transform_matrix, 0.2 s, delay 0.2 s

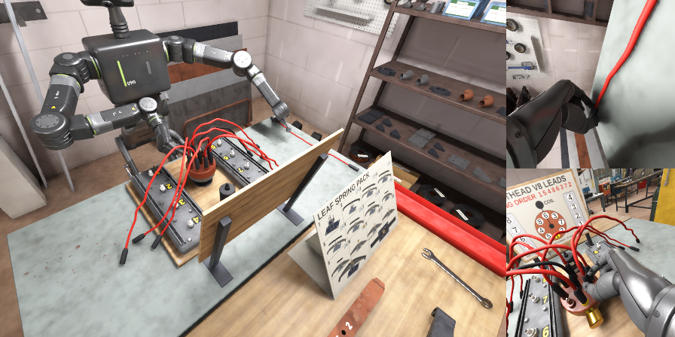R 514 -36 174, 58 54 -61, 70 -71 4, 2, tips 16 35 124, 16 59 125, 7 45 63, -11 43 56, -22 42 51. L 390 594 14, -69 2 -72, -3 -100 0, 7, tips 15 -30 124, 16 -61 125, 7 -43 74, -10 -40 67, -22 -39 60. Base. Camera 1198 -337 764, -53 50 -68, 66 75 5
right matrix: 0.406 0.705 0.582 0.514 0.453 -0.708 0.542 -0.036 0.794 0.044 -0.606 0.174; gripper: 0.002; thumb: 0.016 0.035 0.124; index: 0.016 0.059 0.125; middle: 0.007 0.045 0.063; ring: -0.011 0.043 0.056; little: -0.022 0.042 0.051
left matrix: 0.720 -0.031 -0.693 0.390 -0.024 -1.000 0.019 0.594 -0.693 0.003 -0.721 0.014; gripper: 0.007; thumb: 0.015 -0.030 0.124; index: 0.016 -0.061 0.125; middle: 0.007 -0.043 0.074; ring: -0.010 -0.040 0.067; little: -0.022 -0.039 0.060
base: 0.000 0.000 0.000

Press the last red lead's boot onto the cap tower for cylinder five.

right matrix: 0.410 0.705 0.578 0.512 0.455 -0.708 0.541 -0.036 0.791 0.041 -0.611 0.165; gripper: 0.000; thumb: 0.020 0.069 0.106; index: 0.023 0.027 0.107; little: -0.021 0.041 0.051
left matrix: 0.720 -0.031 -0.693 0.390 -0.024 -1.000 0.019 0.594 -0.693 0.003 -0.721 0.022; gripper: 0.000; thumb: 0.017 -0.050 0.118; index: 0.019 -0.041 0.118; middle: 0.007 -0.043 0.072; ring: -0.010 -0.040 0.065; little: -0.021 -0.040 0.058
